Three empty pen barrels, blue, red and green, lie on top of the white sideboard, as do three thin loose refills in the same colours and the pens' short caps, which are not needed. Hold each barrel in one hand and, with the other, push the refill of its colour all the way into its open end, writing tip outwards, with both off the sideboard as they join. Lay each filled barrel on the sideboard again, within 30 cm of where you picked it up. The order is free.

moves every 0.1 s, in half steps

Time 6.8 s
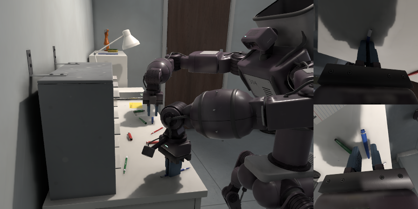C516 R498592523500600500600500501024e526535604 L515601407500600500449500586004e591535371

R500472500
hold
hold
hold
L500476500
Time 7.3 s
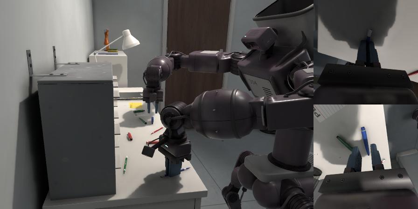C516 R498589523500600501600500501024e526533605 L515600407500600500449500586004e591535371

R499498498498498501500 L500450503
R505488494494490512500e504486509 L498428517500498500500
R510480487488482524500 L496428538
R513478480484474535500 L492446566500496500500
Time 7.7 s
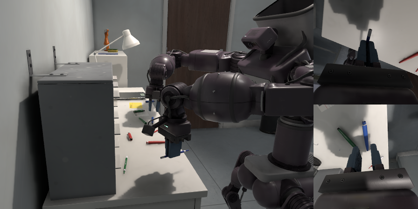C516 R499585521488599494599513510024e527531607 L514585413499600500448500585004e591530371

R512480479481468542500 L488472587499494498500
R513480480478466544500 L486486598499492498500e446504531
R516480481478464547500 L485484599500492500500e445502537
R518482481478464547500 L488484600501492502500e445506539
